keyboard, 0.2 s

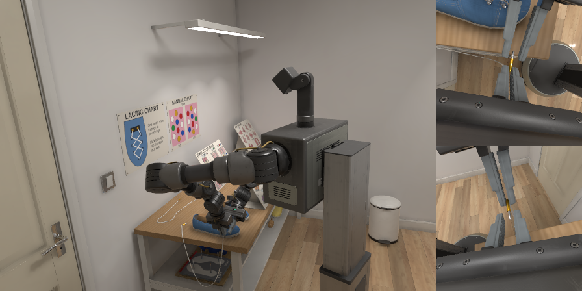R -14 773 1348, -43 51 -75, -89 -7 46, 17. L -34 762 1313, 12 93 36, 88 7 -46, 5. Base. Camera 852, -2 25 97, 100 7 0

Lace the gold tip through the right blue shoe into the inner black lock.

R> d7 r2 w14 i1 l1 L> d6 f2 w13 i1 q1 x5
